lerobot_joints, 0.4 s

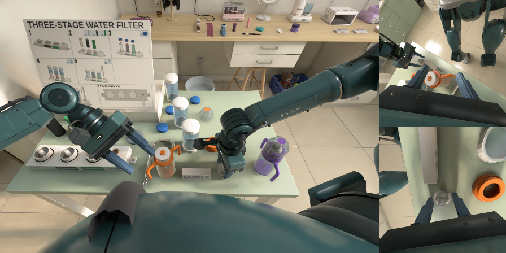R joints 91 53 -124 129 -111 65 -4, 305 -209 17, -2 -1 -100, 99 -10 -2, 46. L joints 67 37 -76 104 115 -77 54, 340 28 143, -48 -53 -70, -6 81 -58, 69. Torso joints 414. Base. Head -19 50. Camera 103 -25 518, 61 -21 -76, -32 -95 0
{"right_j1.pos": 91.1, "right_j2.pos": 53.3, "right_j3.pos": -124.3, "right_j4.pos": 129.4, "right_j5.pos": -111.2, "right_j6.pos": 65.2, "right_j7.pos": -3.7, "right_grip.pos": 42, "left_j1.pos": 67.0, "left_j2.pos": 37.0, "left_j3.pos": -75.9, "left_j4.pos": 103.7, "left_j5.pos": 115.4, "left_j6.pos": -77.4, "left_j7.pos": 54.4, "left_grip.pos": 62, "t1.pos": 414.5, "forward.pos": 0.0, "left.pos": 0.0, "turn_left.pos": 0.0, "pan.pos": -18.6, "tilt.pos": 49.7}

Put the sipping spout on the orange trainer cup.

{"right_j1.pos": 91.0, "right_j2.pos": 53.2, "right_j3.pos": -124.4, "right_j4.pos": 129.4, "right_j5.pos": -111.3, "right_j6.pos": 65.2, "right_j7.pos": -3.7, "right_grip.pos": 42, "left_j1.pos": 57.7, "left_j2.pos": 46.1, "left_j3.pos": -73.0, "left_j4.pos": 107.0, "left_j5.pos": 124.5, "left_j6.pos": -63.7, "left_j7.pos": 65.3, "left_grip.pos": 62, "t1.pos": 415.1, "forward.pos": 0.0, "left.pos": 0.0, "turn_left.pos": 0.0, "pan.pos": -18.6, "tilt.pos": 49.7}
